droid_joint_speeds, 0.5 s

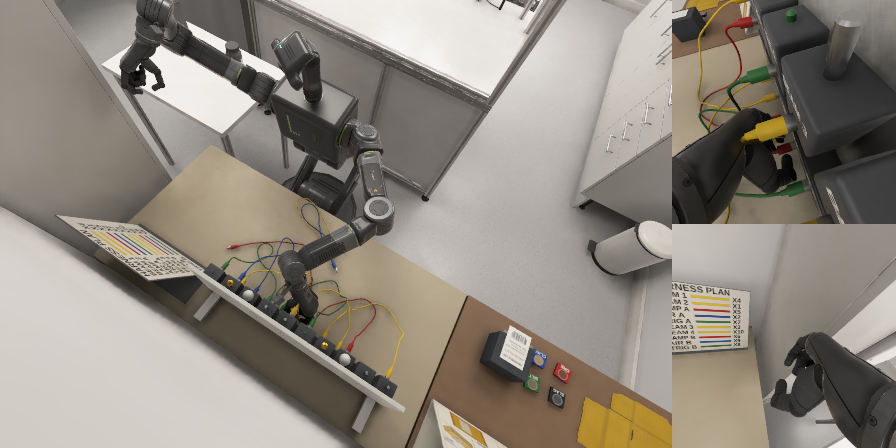R joints 155 60 -87 97 -88 111 -107, 426 -335 402, 16 23 -96, 82 -57 0, 13, tips 17 27 106, 17 66 108, 6 44 74, -10 40 66, -21 39 59. L joints 110 38 -106 72 -113 83 -41, 687 342 42, 43 -17 -89, 5 -98 21, 10, tips 18 -29 108, 18 -64 107, 6 -43 72, -10 -42 62, -22 -40 56. Torso joints 173. Base. Camera 818 460 1105, -42 -15 -89, -51 86 9

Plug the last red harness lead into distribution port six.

[0.00, 0.00, 0.00, 0.00, 0.00, 0.00, 0.00, 0.87, 0.000, 0.000, 0.000, 0.000, 0.000, 0.000, 0.000, 0.000, 0.000, 0.000, 0.000, 0.000, 0.000, 0.000, 0.000, 0.26, 0.35, 0.05, 0.66, 0.03, 0.29, 0.13, 0.90, 0.000, -0.011, -0.008, 0.000, 0.006, -0.003, 0.000, 0.000, -0.002, 0.000, 0.002, 0.006, 0.001, 0.002, 0.002, 0.000, 0.000, 0.000, 0.000]
